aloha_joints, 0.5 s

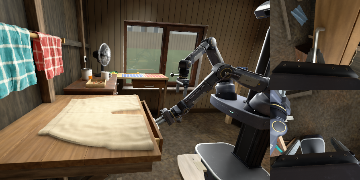R joints -22 41 -6 87 -18 59 27, 507 -89 862, 0 0 -100, 0 -100 0, 110. L joints -18 80 -16 70 35 -23 63, 739 65 689, 82 -1 -57, 57 0 82, 12. Torso joints 426. Base. Camera 976 817 1156, -11 -95 -28, -99 10 4
[-0.309, 1.388, -0.288, 1.214, 0.605, -0.393, 1.097, 0.11, -0.382, 0.709, -0.102, 1.525, -0.314, 1.036, 0.479, 1.00, 0.426, 0.000, 0.000, 0.000]

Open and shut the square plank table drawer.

[-0.310, 1.302, -0.226, 1.444, 0.514, -0.546, 1.154, 0.00, -0.383, 0.709, -0.103, 1.527, -0.314, 1.035, 0.481, 1.00, 0.426, 0.000, 0.000, 0.000]
